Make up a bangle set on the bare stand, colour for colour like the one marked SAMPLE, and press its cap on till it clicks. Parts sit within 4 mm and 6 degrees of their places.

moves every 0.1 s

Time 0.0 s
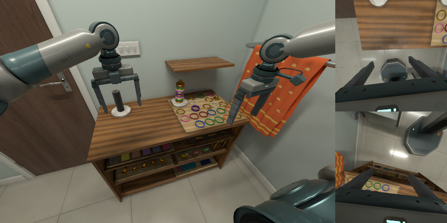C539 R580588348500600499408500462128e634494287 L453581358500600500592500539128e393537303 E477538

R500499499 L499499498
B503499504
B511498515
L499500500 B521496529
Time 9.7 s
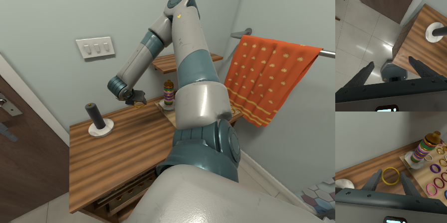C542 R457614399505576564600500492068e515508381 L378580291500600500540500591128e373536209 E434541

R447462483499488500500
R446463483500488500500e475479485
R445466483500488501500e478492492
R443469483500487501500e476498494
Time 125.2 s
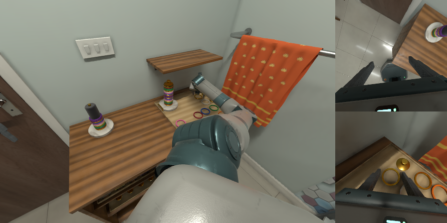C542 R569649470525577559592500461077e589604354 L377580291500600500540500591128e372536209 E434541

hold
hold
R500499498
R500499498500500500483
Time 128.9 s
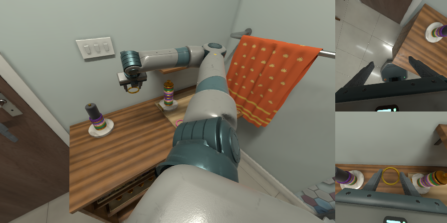C542 R448596408475577559592499540065e550546389 L378580291500600500540500591128e372536209 E434541

R438489475499489501500e446449502
R438492473500489501500e444455499
R439494471500489501500e443461496
R440497469500489501500e443469495
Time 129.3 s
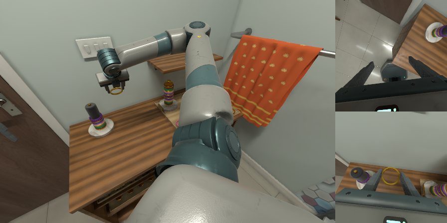C542 R426593399467577555586499551065e530528389 L378580291500600500540500591128e373536209 E434541

R440499468500489501500
R441502467499489501500
R442504468499489501500
R446507470500489501500e449492490
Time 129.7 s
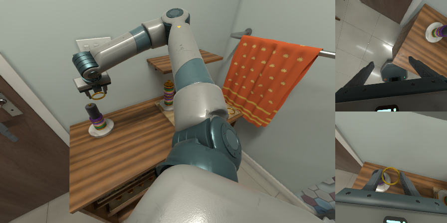C542 R405594389461577551579500561065e510518385 L378580291500600500540500591128e373536209 E434541

R455512475500491501500e456499492
R471517482500494501500e468504495
R485518490e479502496
R495512496
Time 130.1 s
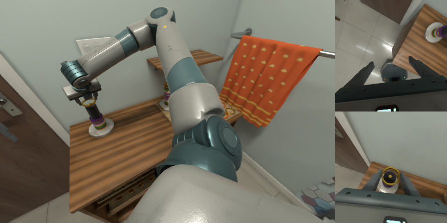C542 R395600383457577548575500567065e498518383 L378580291500600500540500591128e373536209 E434541

R499504498500499500500
hold
hold
R500504499
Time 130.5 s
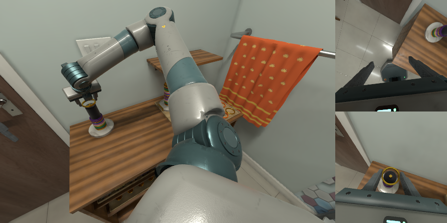C542 R395601383457577548574500567065e497518383 L378580291500600500540500591128e373536209 E434541

R500508499
R501513499
R501516498
R501525498e487505498
